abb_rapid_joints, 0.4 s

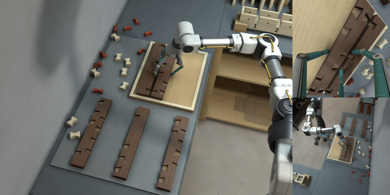R joints 94 78 -82 100 82 -77 23, 633 -537 854, 30 -1 -95, 95 0 30, 88, tips 0 -52 200, 43 25 199, -43 25 199. Torso joints 226. Base. Camera 392 773 2259, 15 -61 -78, -96 -27 2
MoveAbsJ [94.3,78.1,-81.8,100.3,82.3,-77.4,22.6], vmax, fine, tool0;
g_MoveTo 88.3;
Set_thumb [0.0,-51.9,199.6];
Set_index [42.9,25.4,199.4];
Set_middle [-43.3,24.9,199.2];
Set_torso [225.8];
Set_base [0.0,0.0,0.0];

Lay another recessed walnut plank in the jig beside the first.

MoveAbsJ [94.2,74.3,-81.2,94.9,82.4,-77.4,20.9], vmax, fine, tool0;
g_MoveTo 85.5;
Set_thumb [0.0,-47.6,199.6];
Set_index [43.1,25.3,199.1];
Set_middle [-43.3,25.4,199.2];
